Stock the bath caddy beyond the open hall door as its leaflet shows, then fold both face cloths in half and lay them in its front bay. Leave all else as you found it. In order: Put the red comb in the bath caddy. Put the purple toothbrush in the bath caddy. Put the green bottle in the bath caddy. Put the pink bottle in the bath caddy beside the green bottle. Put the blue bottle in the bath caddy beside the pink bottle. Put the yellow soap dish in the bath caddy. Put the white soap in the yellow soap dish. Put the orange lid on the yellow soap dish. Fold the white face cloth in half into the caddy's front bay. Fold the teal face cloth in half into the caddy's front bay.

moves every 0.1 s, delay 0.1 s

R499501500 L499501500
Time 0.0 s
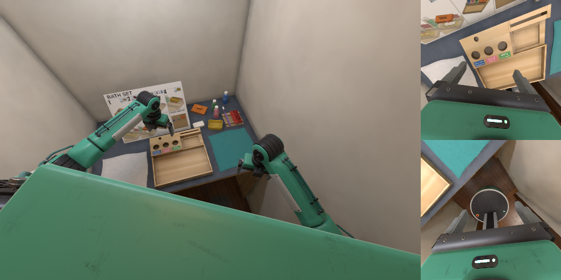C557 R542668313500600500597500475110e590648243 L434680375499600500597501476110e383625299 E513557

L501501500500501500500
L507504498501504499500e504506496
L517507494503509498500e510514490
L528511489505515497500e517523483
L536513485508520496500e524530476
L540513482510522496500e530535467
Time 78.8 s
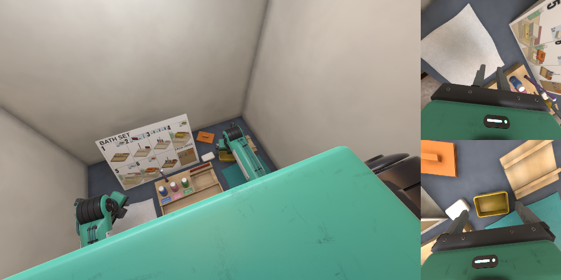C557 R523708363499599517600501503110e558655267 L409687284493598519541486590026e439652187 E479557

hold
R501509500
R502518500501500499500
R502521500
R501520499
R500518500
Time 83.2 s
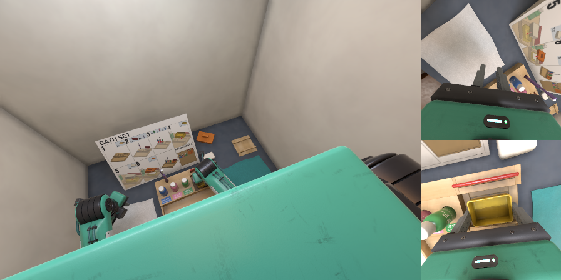C557 R491715326494598516593500538091e553655246 L409687284493598519541486590026e439652187 E479557

R500507500
R501507500
R501505499
R501501499
hold
hold
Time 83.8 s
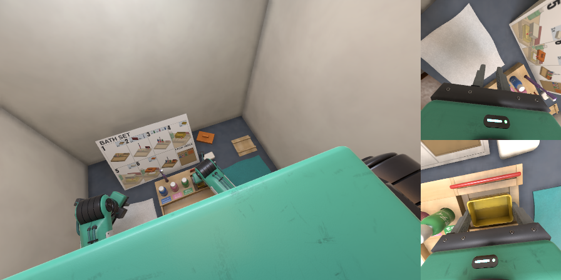C557 R491717326494598516593500538091e553655247 L409687284493598519541485590026e439652187 E479557

hold
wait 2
R500501499499500500514
R500501499499500500508
hold
hold
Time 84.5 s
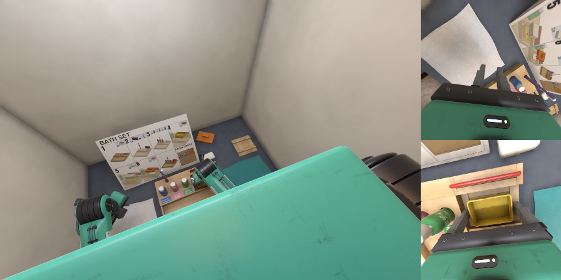C557 R491717326494599516593500538099e553655247 L409687284493598519541486590026e439652187 E479557

R500494500
R500481501501499501500
R499469504501496501500
R497462509500490501500
R493466517500483502500
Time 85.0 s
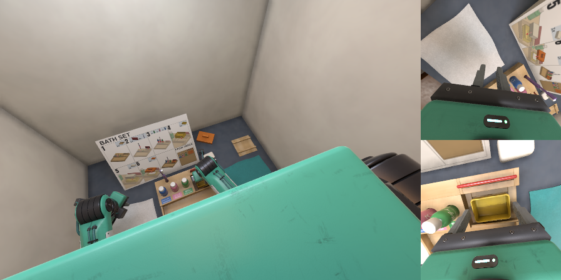C557 R490707328492598516591501541099e554655249 L409687284493598519541485590026e439652187 E479557

R490478525501476503500
R489492528501471503500
R490498530501469504500
R492499529501469504500
R496500528502469504500
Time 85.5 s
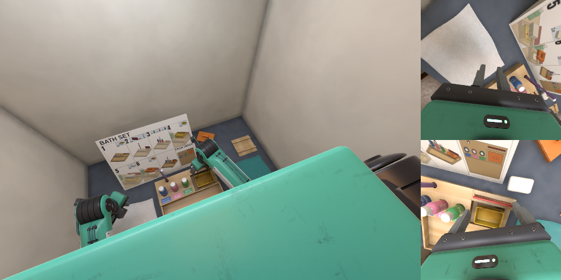C557 R485699341480597511562504578099e560655270 L409687284493598519541486590026e439652187 E479557

R502500526502469505500
R508500524501469505500
R514500523501468505500
R519500521502468504500
R523500519502469504500
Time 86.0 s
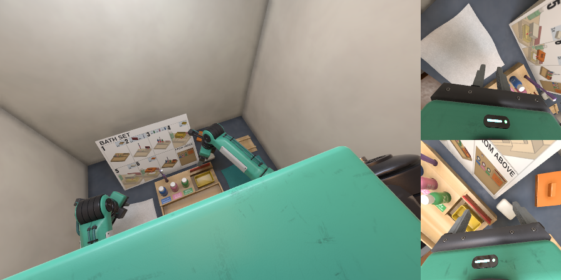C557 R488699354470595499509504599099e570649290 L409687284493598519541486590026e439652187 E479557

R525500518501469504500e519486526
R524504516501472504500
R520511513501477503500
R515518509501484502500
R508524504501491501500
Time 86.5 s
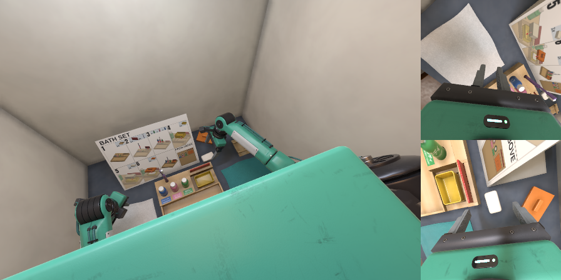C557 R500702363468594485461501592099e577643300 L409687284493598519541486590026e439652187 E479557

R504523501501496501500
R501513499
R501504499500500500500
R500500499
hold
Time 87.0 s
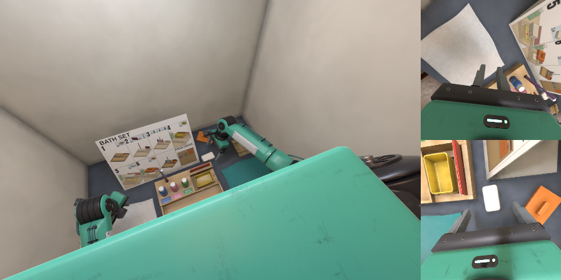C557 R501709364468593484456501590099e576643301 L409687284493598519541486590026e439652187 E479557

hold
hold
R500500499
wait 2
R499506500500500500467
R498512500
R498516500
